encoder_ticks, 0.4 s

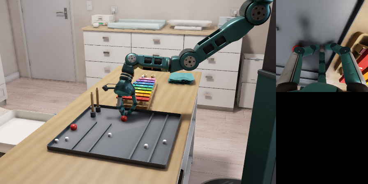R joints -56 45 49 36 -77 114, 339 503 800, 0 0 -100, 50 -87 0, 19, tips 0 -17 153, 16 9 152, -16 9 152. Torso joints 625. Base. Camera -761 1054 1366, 81 -46 -35, -49 -87 0
1408,2565,2607,2459,1170,3343,19,0,-17,153,16,9,152,-16,9,152,625,0,0,2048

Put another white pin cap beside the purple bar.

1408,2566,2605,2459,1171,3343,0,0,-11,153,11,6,152,-9,5,153,625,0,0,2048
